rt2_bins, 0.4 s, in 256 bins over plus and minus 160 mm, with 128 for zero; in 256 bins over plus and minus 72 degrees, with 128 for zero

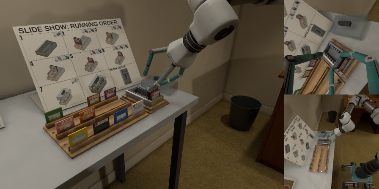R 543 -219 89, 68 -4 -73, -73 3 -68, 56, tips 0 -34 199, 30 17 200, -30 17 199. Base. Camera 153 262 350, 60 -67 -45, -75 -67 0

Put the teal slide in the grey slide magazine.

0 128 128 115 128 128 128 195 128 128 128 127 129 128 129 128 128 128 128 128
